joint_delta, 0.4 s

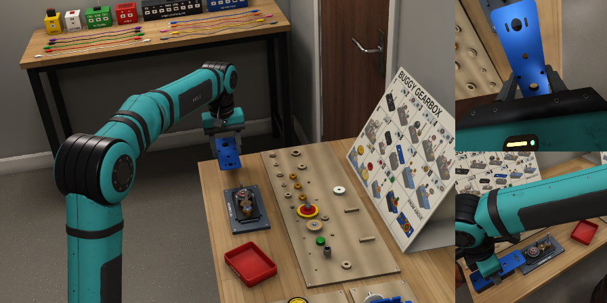R joints 1 16 87 0 78 -30, 813 -12 80, 0 0 -100, -49 87 0, 56. Camera -427 -597 928, 77 36 -53, 37 -93 -10

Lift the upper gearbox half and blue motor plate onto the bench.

R499511542501445500490
